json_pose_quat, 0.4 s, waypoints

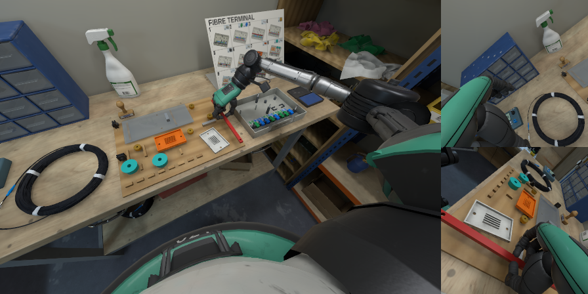R 508 -173 942, -1 4 -100, -13 99 4, 1, tips 17 34 106, 18 57 108, 7 44 63, -10 41 57, -22 41 52. L 362 378 1301, 0 -1 -100, -99 -16 0, 96, tips 15 12 123, 21 -106 124, 4 -106 125, -13 -107 122, -28 -104 102. Base. Head -18 52. Camera 95 -23 1364, 54 -19 -82, -30 -95 2
{"right": {"position": [0.508, -0.173, 0.942], "rotation": [0.002, 0.066, -0.998, -0.022], "gripper": 0.001, "thumb": [0.017, 0.034, 0.106], "index": [0.018, 0.057, 0.108], "middle": [0.007, 0.044, 0.063], "ring": [-0.010, 0.041, 0.057], "little": [-0.022, 0.041, 0.052]}, "left": {"position": [0.362, 0.378, 1.301], "rotation": [0.002, 0.763, -0.647, 0.002], "gripper": 0.096, "thumb": [0.015, 0.012, 0.123], "index": [0.021, -0.106, 0.124], "middle": [0.004, -0.106, 0.125], "ring": [-0.013, -0.107, 0.122], "little": [-0.028, -0.104, 0.102]}, "base": [0.000, 0.000, 0.000], "head": [-0.307, 0.906]}

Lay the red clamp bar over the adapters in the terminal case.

{"right": {"position": [0.500, -0.212, 0.975], "rotation": [0.002, -0.067, -0.997, -0.024], "gripper": 0.000, "thumb": [0.018, 0.044, 0.101], "index": [0.020, 0.046, 0.101], "middle": [0.007, 0.044, 0.062], "ring": [-0.010, 0.042, 0.056], "little": [-0.022, 0.042, 0.051]}, "left": {"position": [0.361, 0.378, 1.301]}}
